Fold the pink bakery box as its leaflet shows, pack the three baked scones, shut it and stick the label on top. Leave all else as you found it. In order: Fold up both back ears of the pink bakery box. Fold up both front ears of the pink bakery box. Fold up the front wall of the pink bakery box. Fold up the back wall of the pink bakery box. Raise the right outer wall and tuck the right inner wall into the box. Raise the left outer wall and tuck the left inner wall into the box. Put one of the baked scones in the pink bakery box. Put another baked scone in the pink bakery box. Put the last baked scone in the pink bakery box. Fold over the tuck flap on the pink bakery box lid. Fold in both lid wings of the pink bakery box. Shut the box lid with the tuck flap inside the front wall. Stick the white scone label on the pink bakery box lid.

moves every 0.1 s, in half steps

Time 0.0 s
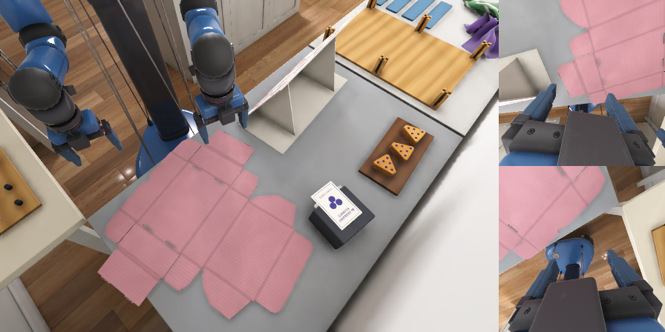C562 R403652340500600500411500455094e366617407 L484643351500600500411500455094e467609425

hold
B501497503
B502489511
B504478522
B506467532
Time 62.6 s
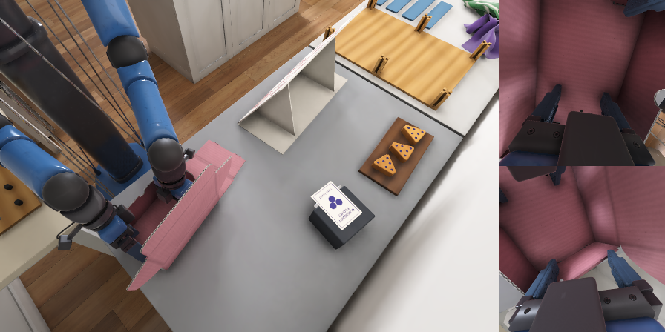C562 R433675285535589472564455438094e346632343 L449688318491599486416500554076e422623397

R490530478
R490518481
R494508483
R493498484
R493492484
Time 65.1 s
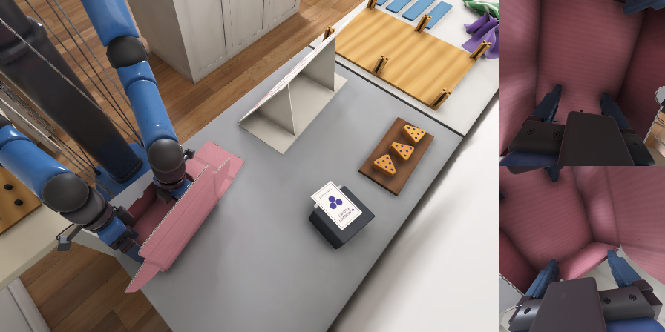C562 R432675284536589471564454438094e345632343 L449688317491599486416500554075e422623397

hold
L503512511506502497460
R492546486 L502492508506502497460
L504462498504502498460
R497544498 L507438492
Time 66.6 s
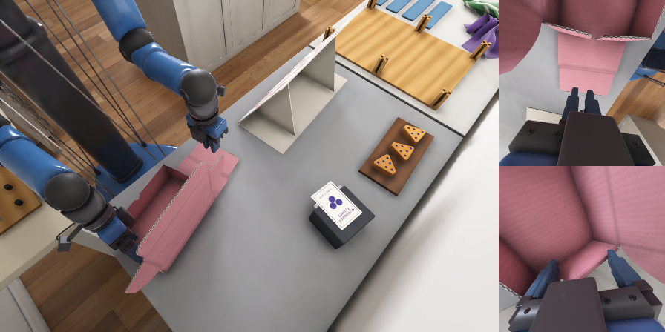C562 R432676283536587467565451442094e344632344 L475667356500600499416500555016e424628412

L549548567
L540550551
L530550536
L523550525
L515548513
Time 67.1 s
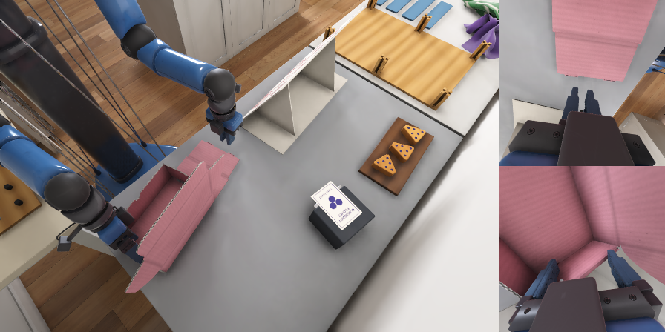C562 R432676283536587467565451442094e344632344 L483680369500600500416500555016e422630418

L509542505
L505538499
L504534493
L500526488
L497518485
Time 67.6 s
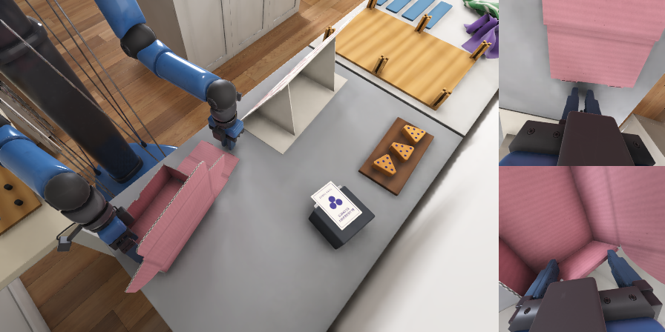C562 R432676283536587467565451442094e344632344 L483689369500600500416500555016e422630419

L496510484
L496504484
L496504484
L497504485
hold
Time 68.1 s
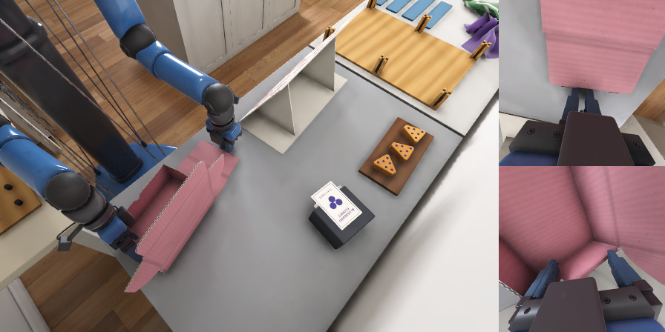C562 R432676283536587467565451442094e344632344 L482689367501600500416500554016e422630418

hold
L502504492499498502500
L503504495499496502500
L503504499499494502500
L500502504499494502500
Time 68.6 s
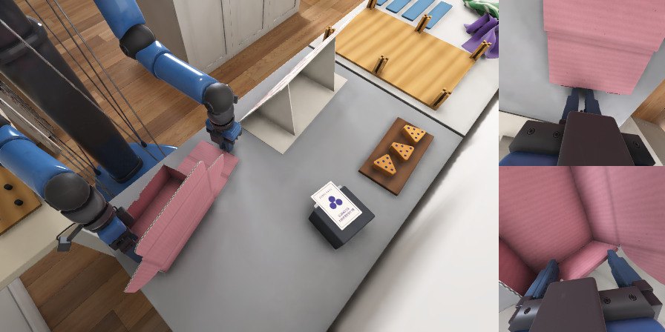C562 R432676283536587467565451442094e344632344 L482689367500600500414501551016e421630419

L493502508
L486504508
L485504503
L489502496
L493504489
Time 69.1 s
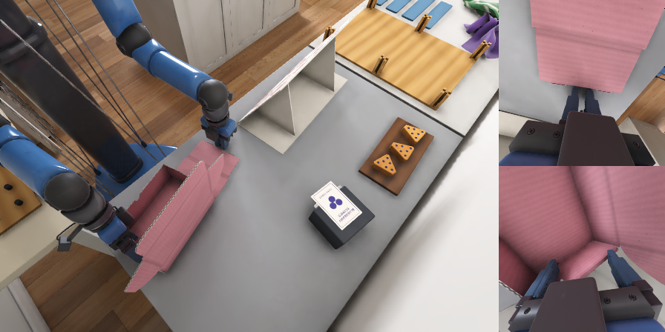C562 R432676283536587467565451442094e344632344 L478689369500600500414501550016e418631421

L496504484
L497504485
L498504483
hold
L500504484499500502500
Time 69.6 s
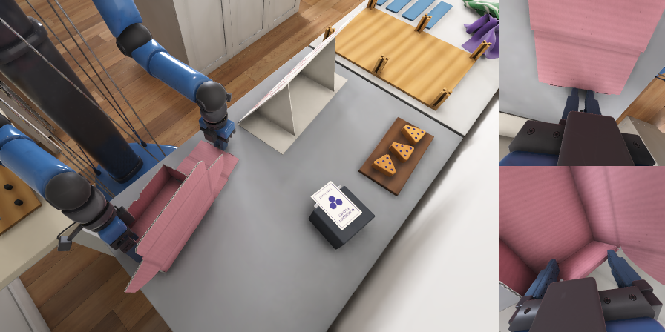C562 R432676283536587466565451442094e344632344 L477689369501600501413500550016e418631421

hold
hold
hold
L501502487
L501500487
L499496486
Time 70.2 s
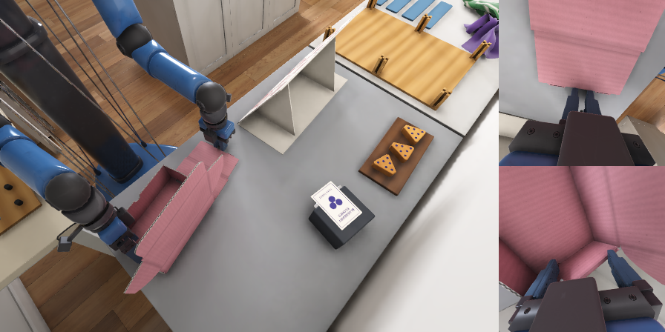C562 R432676283536587466564451441094e344632344 L477689368501600501413500550016e418631421

L499490486496500502500
L498486483493500505500
L498484483490500506500
L496484479486500508500
L497484485485500510500
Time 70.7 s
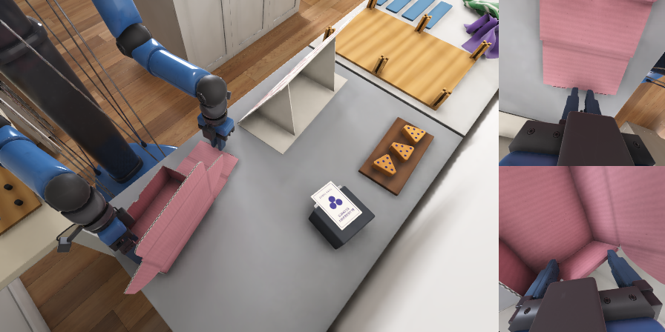C562 R432676282536587466564451441094e344632344 L475684366496600493413500550016e418631421

L499484486482500511500
L497484485481500510500
L497486482482500511500
L495488481485500510500
L494488478489500507500
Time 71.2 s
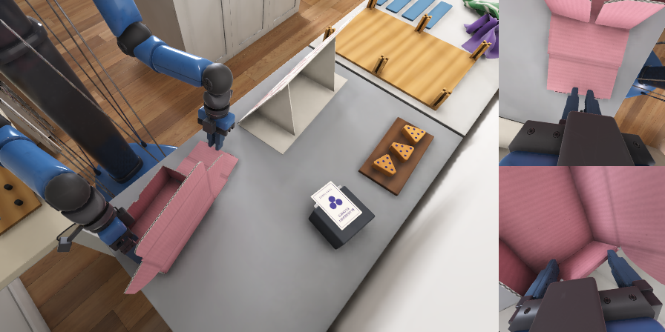C562 R432676282536587466564451442094e344632344 L473679362487596477413500550016e418631423

L494490478492500507500
L494494478495500504500
L495498481
L497500482499500502500
L497500485
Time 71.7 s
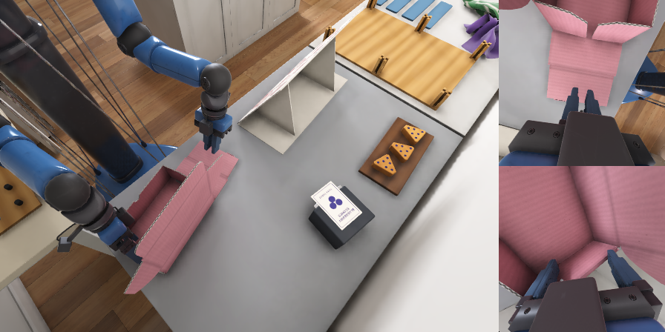C562 R432676282536587466564451442094e344632344 L471677358485595473413500550016e418631422

L500502488
hold
hold
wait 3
L506504494
L507506492
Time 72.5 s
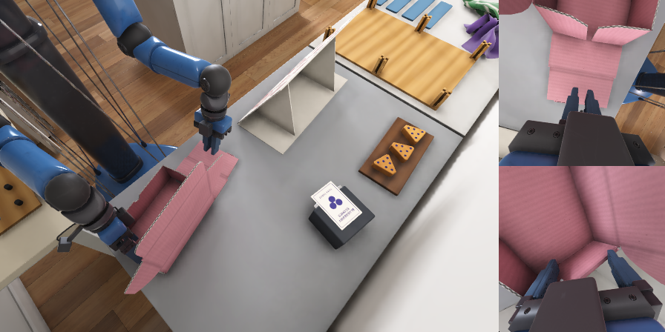C562 R432676282536587466564451442094e344632344 L471677357485595473413500549016e418631422

hold
hold
hold
L510504506506500497500
L517504519514500492500
L521506528519500490500
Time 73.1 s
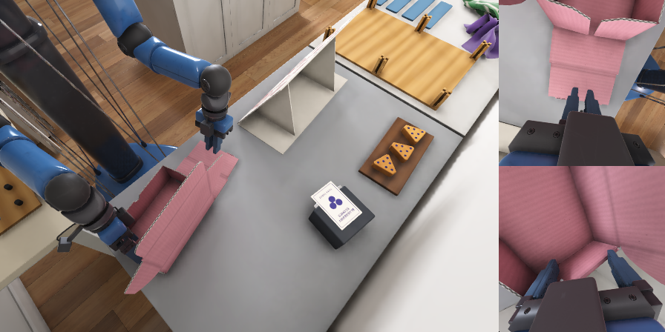C562 R432676282536587466564451442094e344632344 L473678360488597478413500550016e419631422

L523510532520500489500
L523512532520500489500
L521516528521500491500
L517526519518500492500
L511534509514500492500
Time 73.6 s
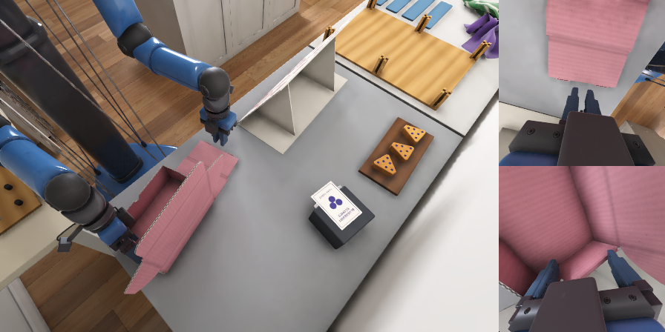C562 R432676282536587466564451442094e344632344 L477681368496600494413500549016e419631421

L507534504510500494500
L505532499
L503528495
L501522494
R495542504 L501514491
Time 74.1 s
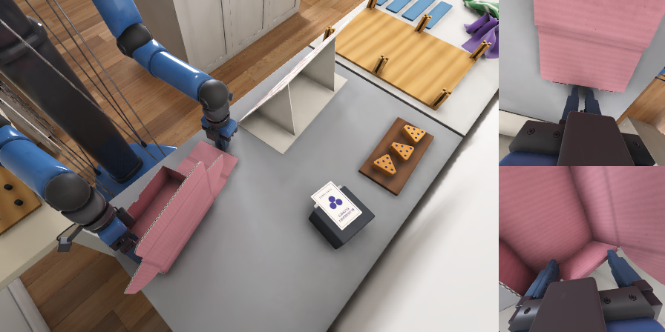C562 R432676282536587466564451442094e344632344 L478689369500600500413500550016e418631421

R497542505 L498506487
R498542508 L495506481
R498544508 L494506478
R498544508 L494506478
R498544511 L493506475
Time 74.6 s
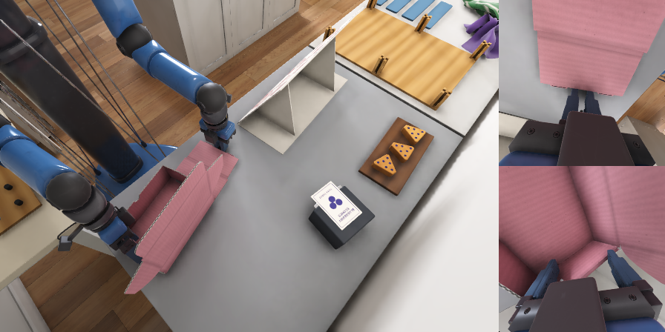C562 R432676283536587465564450441094e344632344 L477689368501600501413500549016e419630420

hold
hold
L492502477
L491498479
L496492479493500505500
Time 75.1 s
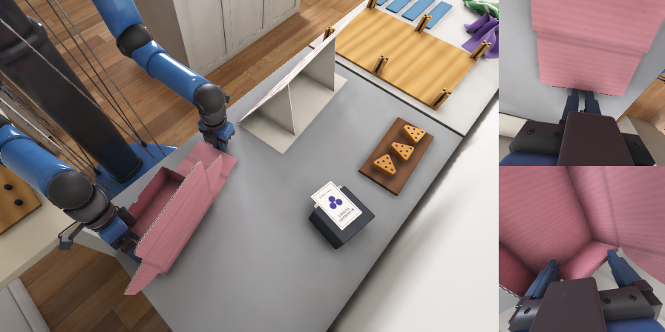C562 R432676283535587465563450440094e344632344 L476689368501600502413500549016e418631420

L497484477490500506500
L495478476484502507500
L494478474481502510500
L494482471477502512500
L492484470476502514500
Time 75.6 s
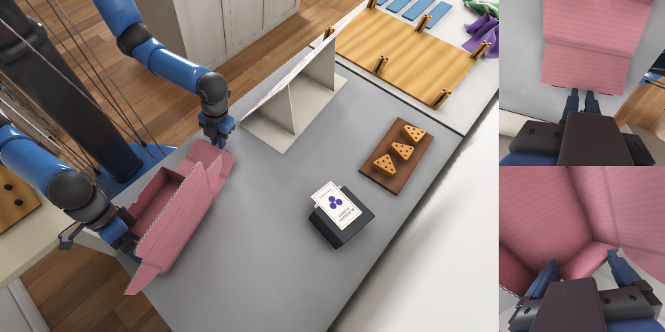C562 R432676283535587465563450441094e344632344 L476683366495599491413500549016e418631422

L491486467476502514500
L490488465477502512500
L489492466482500511500
R496544507 L489492471489500507500
L492494474493500505500
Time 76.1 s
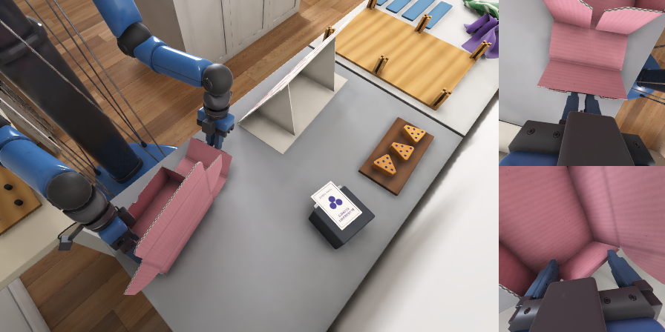C562 R432676283536587465563450441094e344632344 L473679361486596476413500549016e418631423

R494544506 L492496477
L496498479
R494544506 L497500482
hold
L502504492
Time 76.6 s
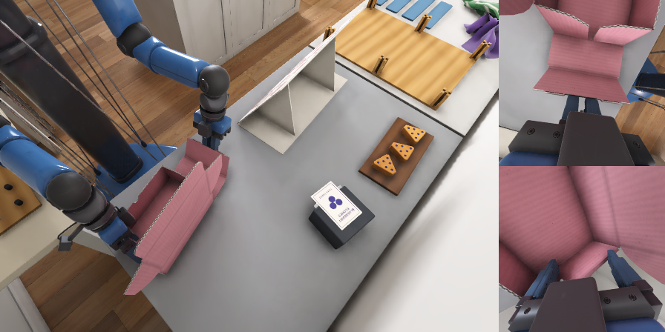C562 R432676282536587465564450441094e344632344 L471677357485595473413500549016e418631422

hold
hold
L502504489500500500540
L498506483500500500540
L494508478502500501540
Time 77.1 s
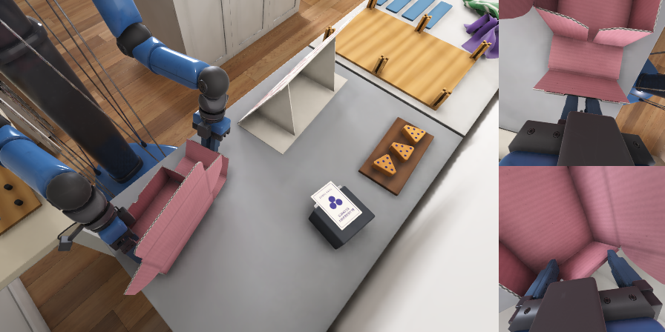C562 R432676283536587465564450441094e344632344 L470678356485595473413501549024e418631422

L492508477502500501540
L495512481500500500540
L496516484502500501530
L498518487504500500500
L502518489505500496500
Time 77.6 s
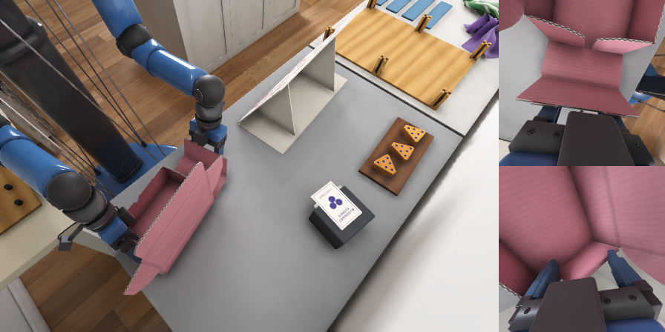C562 R432676283536587465564450441094e344632344 L468681352485596475413500549071e418631421

L502516492506500497500
L501510491506500497500
L502498489
L498486487
L497478485
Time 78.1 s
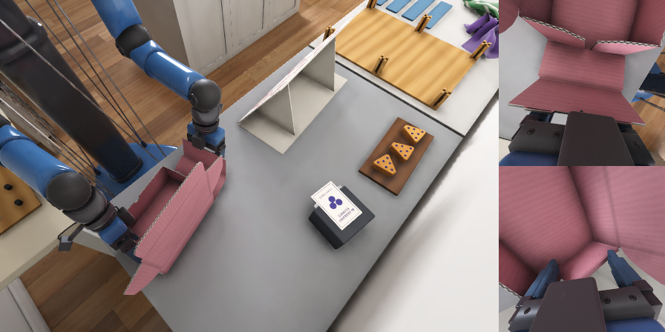C562 R432676283536587466564450441094e344632344 L467681351489597478413501549080e418631420

L496474479502500501500
L493472475505500499500
L493472473509500496500
L489474466510500494500
L487476463512500495500
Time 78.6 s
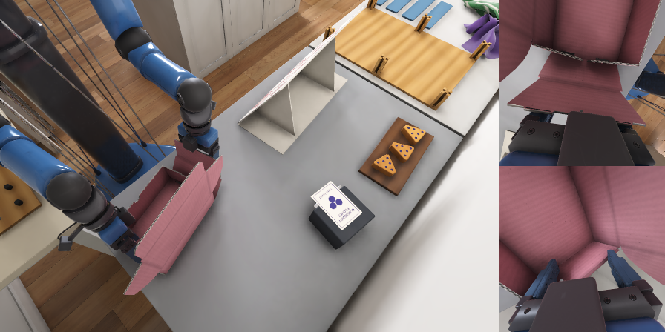C562 R432676283536587466564450441094e344632344 L464673346492598483413501549080e419630415

L483480458512500495500
L482484455513500494500
L482490455516500493500
L482496455515500495500
L482502455510500494500
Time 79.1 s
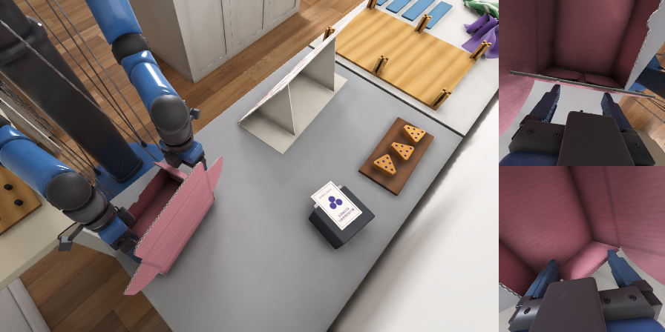C562 R432676283536587466564450441094e344632344 L458668335498600496413500549080e421626404

L481504457506500497500
L481508450503500499500
R496544507 L479512449
L483516458500500500500
L490518469500500500500
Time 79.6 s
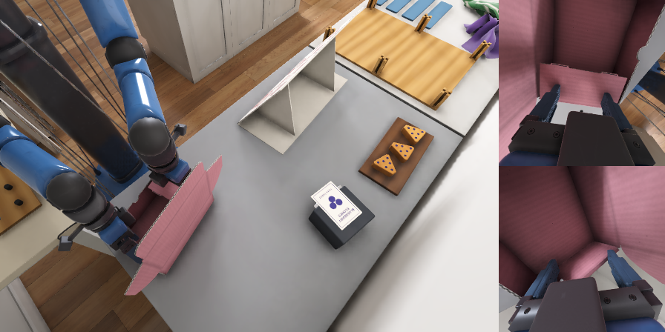C562 R432676283536587466564450441094e344632344 L452669324501600501413500549080e421623396

L496524479503500499500
L501532487504498498500
L502540492504498498500
L503546495504500498500
L503550495505500496500
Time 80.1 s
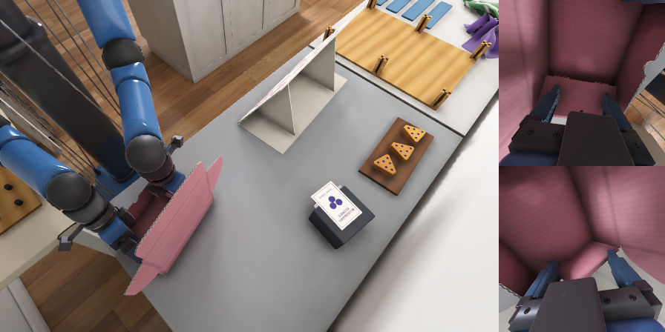C562 R432676283536587466564450441094e344632344 L451676322502600505413500549079e421621392

L505550496505500496500
L505544496
L505536499502500501500
L509526505
L511516509500500500500
